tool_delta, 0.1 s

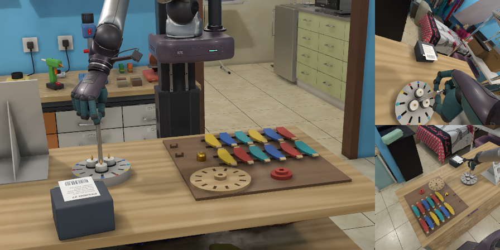R -250 413 1326, 0 100 0, -39 0 -92, 0, tips 15 36 107, 27 55 108, 7 45 69, -10 41 62, -22 41 56. Base. Camera 561, -1 30 95, 100 3 0

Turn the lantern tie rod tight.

R502499501500500500500t507511493i494492494m500500499r500500500l500500500 B500500500
